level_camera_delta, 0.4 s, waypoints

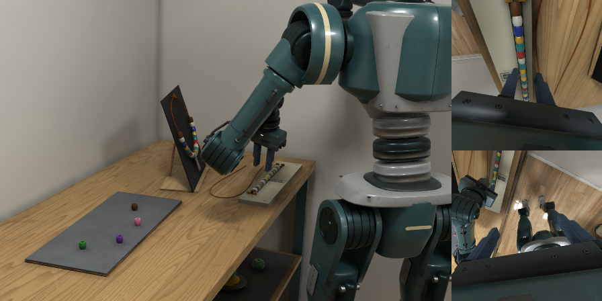R 299 240 1621, 0 100 0, 97 0 24, 110. L 125 531 1676, -3 97 24, -79 -17 59, 31. Base. Camera 601, 1 28 96, 100 -4 0

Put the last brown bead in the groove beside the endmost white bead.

R500500500 L427502398475527535500 B500500500
